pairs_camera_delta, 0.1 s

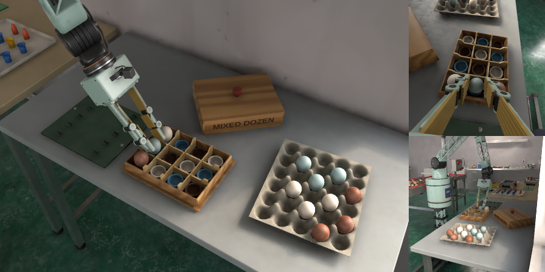R -150 8 1124, 49 77 40, -50 63 -60, 39. Base. Camera 876, 1 -69 -72

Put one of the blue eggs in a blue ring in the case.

rotation rx=+0.0 ry=-0.1 rz=+0.1 grip=+15
